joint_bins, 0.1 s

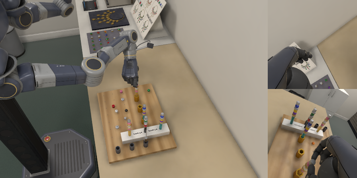R joints -13 77 -80 33 50 -115 154, 571 -62 148, 15 -9 -99, -34 -94 3, 5, tips 17 32 107, 18 60 108, 6 45 63, -10 43 56, -22 42 51. L joints 47 77 -28 93 52 -115 13, 505 340 416, 0 0 -100, -100 0 0, 96, tips 15 12 123, 21 -106 124, 4 -106 125, -13 -107 122, -28 -104 102. Torso joints 627. Base. Camera 390 -814 974, 15 65 -74, 97 -23 -1

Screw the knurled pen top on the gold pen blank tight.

141 126 121 157 121 134 112 27 128 127 130 127 129 128 128 128 128 128 128 128 128 128 128 128 128 128 128 128 128 128 255 128 128 128 128 128 128 128 128 128 128 128 128 128 128 128 128 128 128 128
